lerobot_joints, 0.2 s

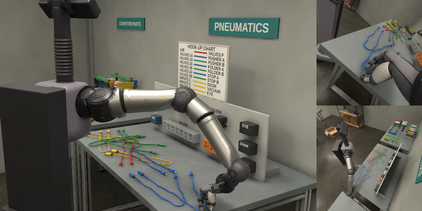R joints 113 62 -51 68 -137 83 17, 141 -522 858, -18 10 -98, 46 89 0, 6, tips 16 24 101, 15 50 102, 6 36 58, -8 35 51. Torso joints 824. Base. Camera -916 -951 1488, 84 49 -23, 50 -86 1
{"j1.pos": 113.2, "j2.pos": 62.0, "j3.pos": -50.6, "j4.pos": 68.0, "j5.pos": -137.4, "j6.pos": 82.6, "j7.pos": 16.8, "grip.pos": 7, "thumb_x.pos": 15.9, "thumb_y.pos": 24.4, "thumb_z.pos": 100.6, "index_x.pos": 14.8, "index_y.pos": 49.6, "index_z.pos": 101.9, "middle_x.pos": 5.6, "middle_y.pos": 36.2, "middle_z.pos": 58.2, "ring_x.pos": -8.4, "ring_y.pos": 35.0, "ring_z.pos": 50.8, "t1.pos": 824.3, "forward.pos": 0.0, "left.pos": 0.0, "turn_left.pos": 0.0}

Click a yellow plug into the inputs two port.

{"j1.pos": 111.8, "j2.pos": 63.3, "j3.pos": -48.5, "j4.pos": 66.5, "j5.pos": -138.1, "j6.pos": 82.3, "j7.pos": 17.5, "grip.pos": 74, "thumb_x.pos": 12.9, "thumb_y.pos": -12.6, "thumb_z.pos": 102.6, "index_x.pos": 11.8, "index_y.pos": 92.6, "index_z.pos": 102.9, "middle_x.pos": 5.6, "middle_y.pos": 36.8, "middle_z.pos": 62.0, "ring_x.pos": -8.4, "ring_y.pos": 34.0, "ring_z.pos": 55.8, "t1.pos": 823.3, "forward.pos": -0.1, "left.pos": 0.1, "turn_left.pos": 0.0}
